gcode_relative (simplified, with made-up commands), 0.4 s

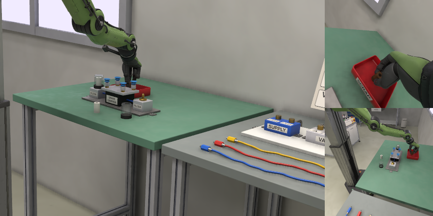R 673 -55 883, 0 0 -100, 98 22 0, 13, tips 14 32 124, 24 60 125, 6 59 126, -10 43 56. Base. Camera -1156 -1287 1354, 84 49 -25, 51 -86 4

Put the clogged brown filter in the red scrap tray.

G91 G1 X-0.1 Y0.6 Z-10.1 A-0.1 B-0.3 C-0.3 S0.0
M100 (thumb) -0.9 -6.7 1.9
M100 (index) 0.8 2.1 0.4
M100 (middle) 0.6 3.1 1.2
